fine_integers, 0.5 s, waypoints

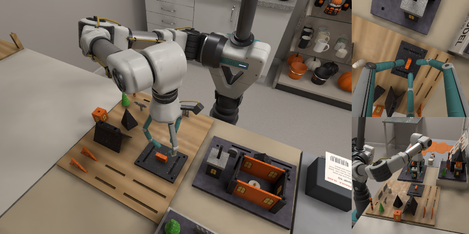R 542 -69 123, 0 0 -100, 99 -15 0, 37, tips 0 -25 200, 21 12 199, -22 13 199. Base. Camera 857 118 651, -61 -30 -74, -46 89 1
54153,-6912,12277,-23844,-20421,-75,3692,0,-2491,19959,2143,1222,19934,-2152,1271,19916,0,0,0

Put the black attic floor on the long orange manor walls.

54649,-9240,6592,-22256,-22218,1,3699,0,-2463,19955,2167,1216,19929,-2157,1282,19910,-6,2,0
